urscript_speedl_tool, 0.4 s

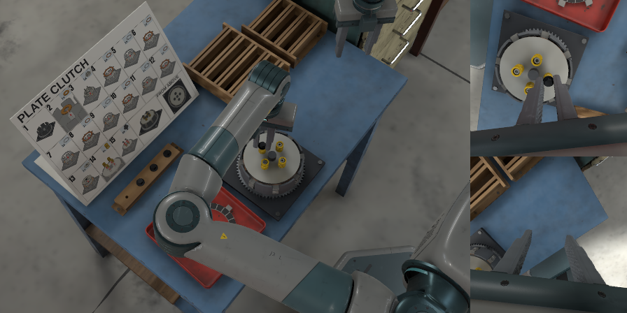R 287 1162 861, 0 100 0, 99 0 11, 60. L 69 1247 652, 0 100 0, -97 0 23, 18. Camera 2140, 0 90 44, 100 0 0

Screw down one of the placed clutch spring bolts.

speedl(in_tool([0.000, 0.000, 0.000, 0.00, 0.00, 0.00]), a=5) # right
rq_move(135) # right
speedl(in_tool([0.001, 0.001, 0.000, 0.00, 0.01, -1.68]), a=5) # left
rq_move(203) # left
